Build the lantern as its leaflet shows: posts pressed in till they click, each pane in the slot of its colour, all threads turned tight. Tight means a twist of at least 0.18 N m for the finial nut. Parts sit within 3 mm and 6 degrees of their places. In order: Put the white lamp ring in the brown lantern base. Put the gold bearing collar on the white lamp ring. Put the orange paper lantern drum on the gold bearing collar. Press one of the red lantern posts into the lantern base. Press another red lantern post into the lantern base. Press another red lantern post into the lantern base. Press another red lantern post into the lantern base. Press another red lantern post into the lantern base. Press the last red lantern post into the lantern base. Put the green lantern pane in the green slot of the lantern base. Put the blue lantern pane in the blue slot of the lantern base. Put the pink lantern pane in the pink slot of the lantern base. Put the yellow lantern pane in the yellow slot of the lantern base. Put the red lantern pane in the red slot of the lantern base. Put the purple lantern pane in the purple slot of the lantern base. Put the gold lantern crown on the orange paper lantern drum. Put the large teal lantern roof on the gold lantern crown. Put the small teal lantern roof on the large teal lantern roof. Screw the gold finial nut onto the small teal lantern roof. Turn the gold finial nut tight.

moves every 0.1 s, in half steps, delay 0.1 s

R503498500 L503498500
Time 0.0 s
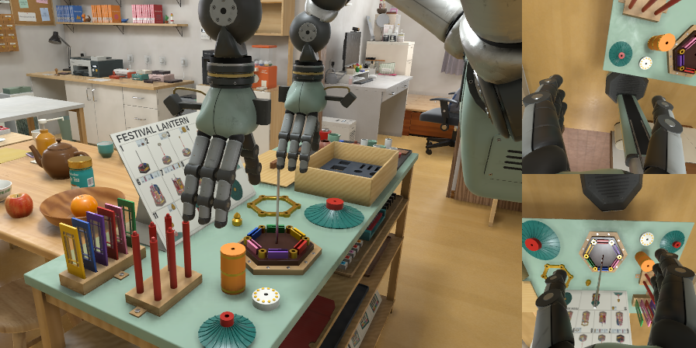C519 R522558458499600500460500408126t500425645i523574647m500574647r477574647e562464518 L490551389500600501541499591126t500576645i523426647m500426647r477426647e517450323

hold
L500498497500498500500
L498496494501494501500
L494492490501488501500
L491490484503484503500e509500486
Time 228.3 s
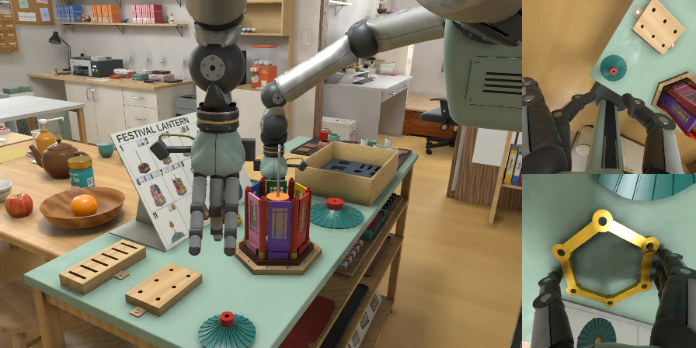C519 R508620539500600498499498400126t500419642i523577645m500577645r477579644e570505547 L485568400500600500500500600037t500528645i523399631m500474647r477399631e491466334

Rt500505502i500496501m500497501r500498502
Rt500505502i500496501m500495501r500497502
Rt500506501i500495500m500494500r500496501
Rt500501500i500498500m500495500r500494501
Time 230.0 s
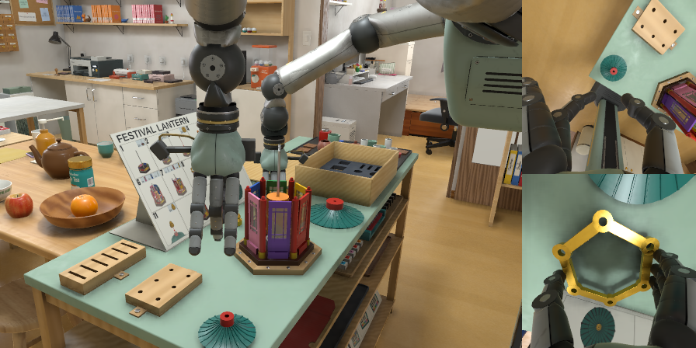C519 R508613538500600499499499400126t500425644i523570646m500569646r477570647e571501549 L485568400500600500500500600037t500528645i523399631m500474647r477399631e491466334

R498418459499502499500e496456504
R497410446e492450500
R497406441500502500500
R496406439e487446493
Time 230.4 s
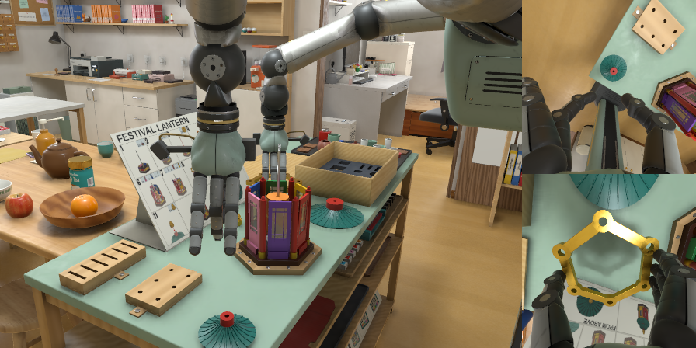C519 R508596530500600498498498400126t500425644i523570646m500569646r477570647e572492551 L485568400500600500500500600037t500528645i523399631m500474647r477399631e491465334

R496406439e477424486
R496408439e476416479
R497408438499502499500i500491503m500490503r500494502e473418470
R498412436e479428470
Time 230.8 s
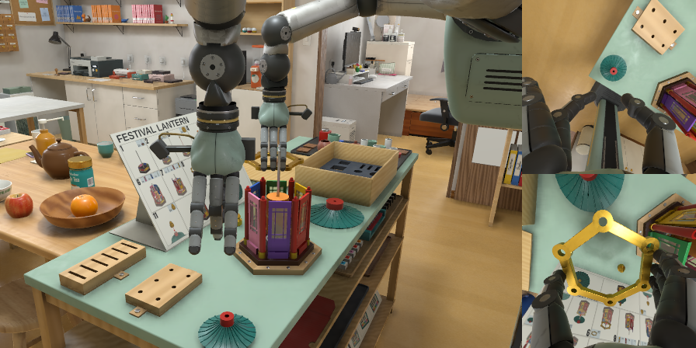C519 R507576517499600498498498400126t500425644i523570646m500569646r477570647e569476549 L484568400500600500500500600037t500528645i523399631m500474647r477399631e491465334

R494410435e479426465
R500418432e480432460
R500424426e480432455
R501438419e476446453
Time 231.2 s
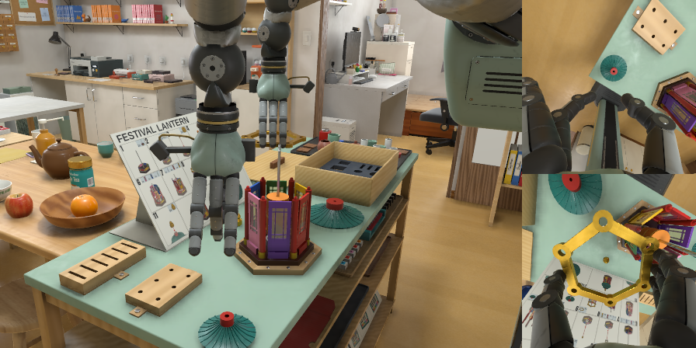C519 R507557502500600498497498400126t500425644i523570647m500570646r477571647e565460542 L485568400500600500500500600037t500528645i523399631m500474647r477399631e491466334

R503466412500498500500e467474456
R505496409e459498456
R508526415500496500500
R508548429
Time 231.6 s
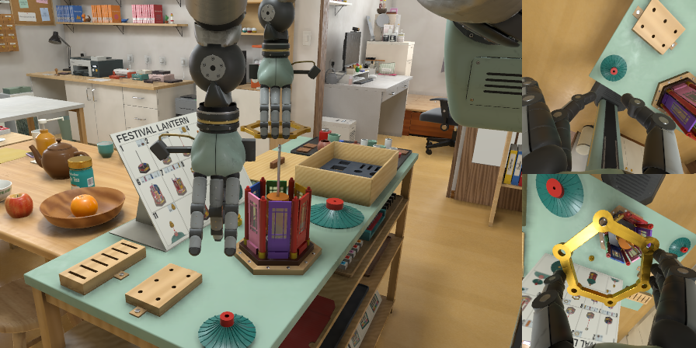C519 R507549486500600499498499400126t500425644i523570647m500570646r477571647e559453532 L485568400500600500500500600037t500528645i523399631m500474647r477399631e491466334

R508564452 L503498503
R506568475499498501500
R506558491
R506542500
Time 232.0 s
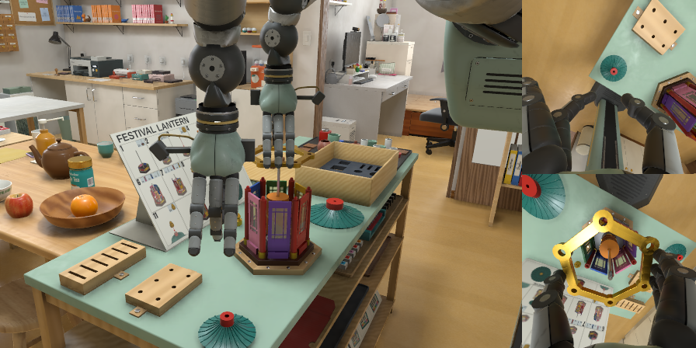C519 R509563472500600499500499400126t500425644i523570647m500570646r477571647e551461526 L484568400500600500500500600037t500528645i523399631m500474647r477399631e491466334

R504526501
R503512500
hold
hold
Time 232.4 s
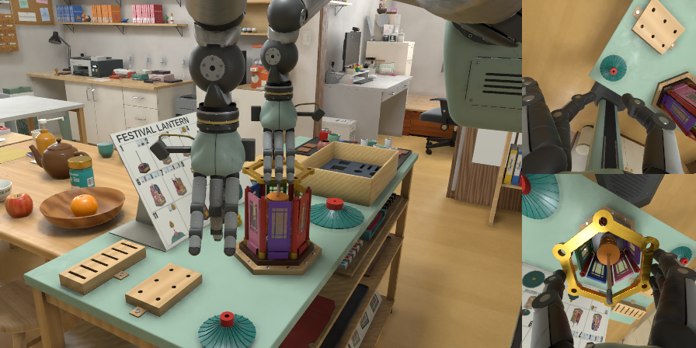C519 R509569471500600498500498400126t500425644i523570647m500570646r477571647e549466526 L485568400500600500500500600037t500528645i523399631m500474647r477399631e491466334

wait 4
R504498501
hold
hold
R504510501
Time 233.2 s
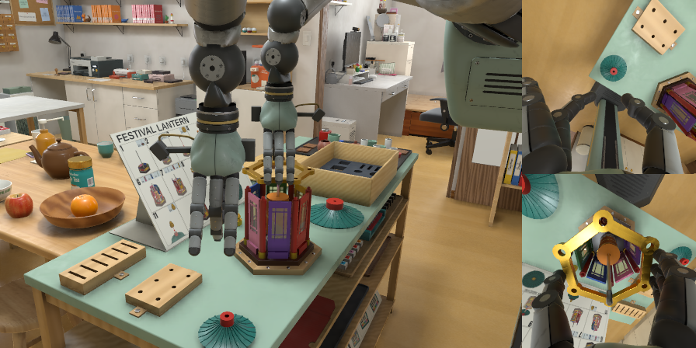C519 R509569472500600498500498400126t500425644i523570647m500570646r477571647e549466526 L484568400500600500500500600037t500528645i523399631m500474647r477399631e491466334

R503522500500498500500e491510492
R504528499
R503528497499498499500
R503524500
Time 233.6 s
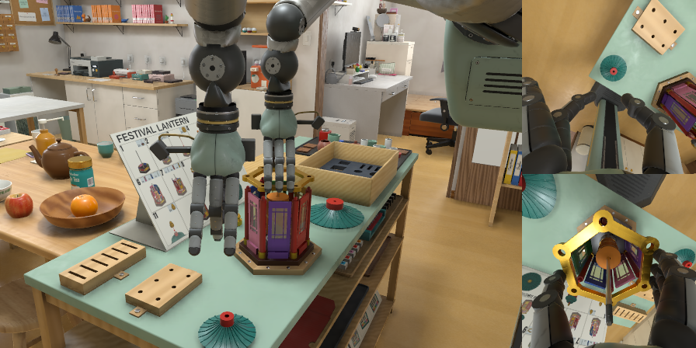C519 R509574471500600498501498400126t500425644i523570647m500570646r477571647e548467526 L484568400500600500500500600037t500528645i523399631m500474647r477399631e491466334

R503516503t500515505i500490503m500488503r500495502
R504512501
R503510500
hold
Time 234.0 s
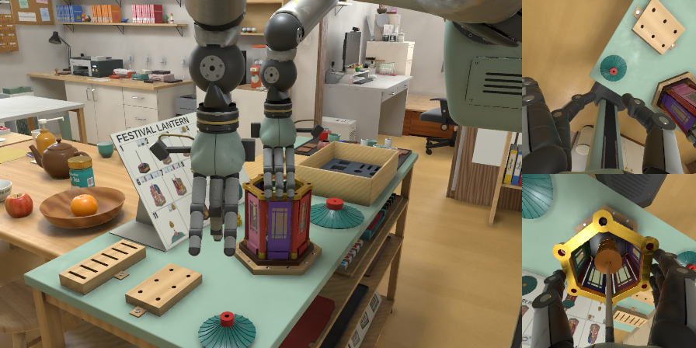C519 R509578471501600498501498400126t500425644i523570647m500569647r477571648e547471525 L484568400500600500500500600037t500528645i523399631m500474647r477399631e491466334

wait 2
Rt500511504i500493502m500492502r500496501
Rt500504502i500498501m500497501r500499501
Rt500499500i500501500m500501500r500501500
hold
Ri500501500m500501500r500501500
Rt500499500i500501500m500501500r500501499
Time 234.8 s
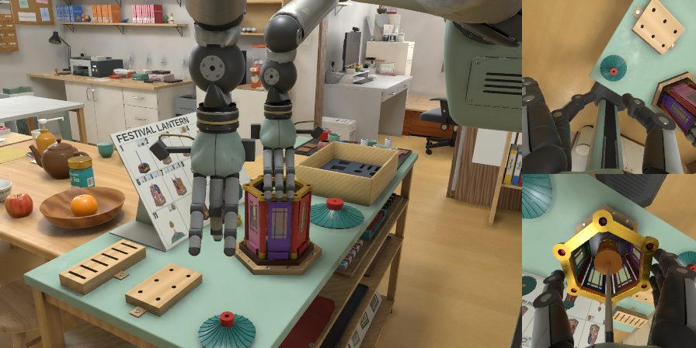C519 R509579471501600498501498400126t500423644i523571647m500571646r477572648e547471525 L484568400500600500500500600037t500528645i523399631m500474647r477399631e491466334

Rt500497498i500503499m500503500r500503498
Rt500494497i500507497m500508498r500507496
Rt500494496i500509496m500510496r500510495
Ri500508496r500507496
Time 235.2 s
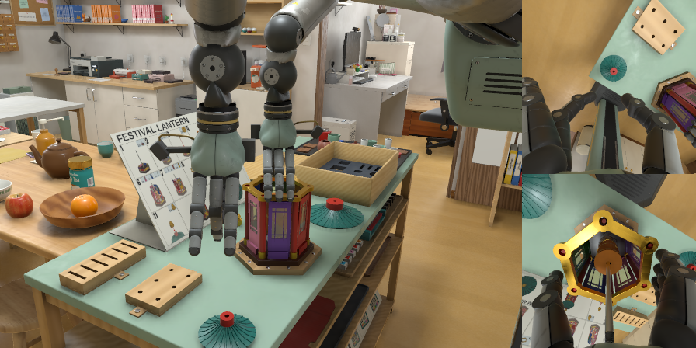C519 R509579471501600498501498400126t500419642i523576645m500576645r477576645e547471525 L484568400500600500500500600037t500528645i523399631m500474647r477399631e491466334

Rm500504497
hold
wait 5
R504498501
R504496501
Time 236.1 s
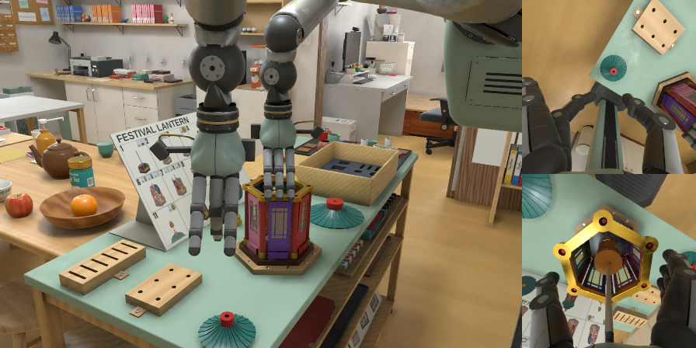C519 R509579471501600498501498400126t500416640i523582642m500582642r477582642e547471525 L484568400500600500500500600037t500528645i523399631m500474647r477399631e491466334

R503488500
R503478500
R503464500
R503456500
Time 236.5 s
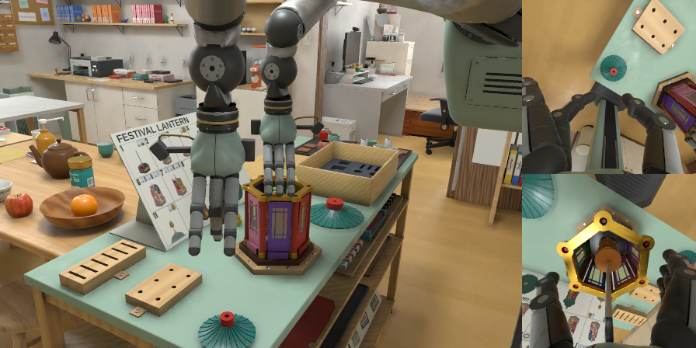C519 R509576471501600498501498400126t500416640i523582642m500582642r477582642e548470526 L484568400500600500500500600037t500528645i523399631m500474647r477399631e491466334

R503462500
R503474500
R503486503
hold
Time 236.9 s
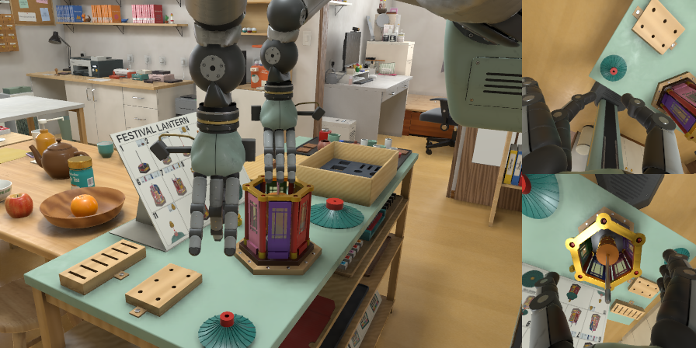C519 R509568471501600498501498400126t500416640i523582642m500582642r477582642e549465526 L485568400500600500500500600037t500528645i523399631m500474647r477399631e491466334

hold
R503498500
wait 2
Rt500501501i500501499r500502500
Rt500503502i500507497m500498502r500506497
Rt500506503i500510495m500495503r500510495
Rt500507504i500514492m500493504r500514491
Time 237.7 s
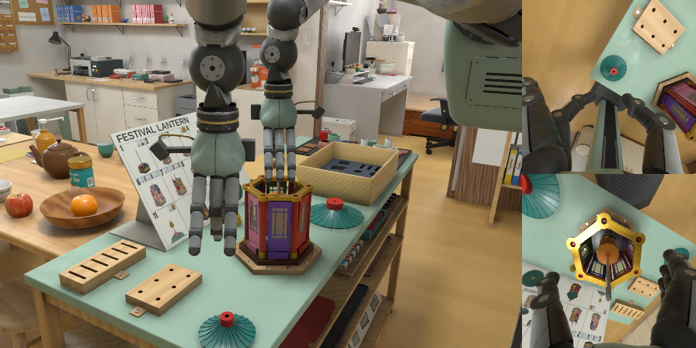C519 R509568471501600498501498400126t500416640i523584641m500582642r477584641e550465526 L484568400500600500500500600037t500528645i523399631m500474647r477399631e491466334

Rt500506504i500515490r500512492
Rm500496502
Rr500505497
Rt500502501r500503498
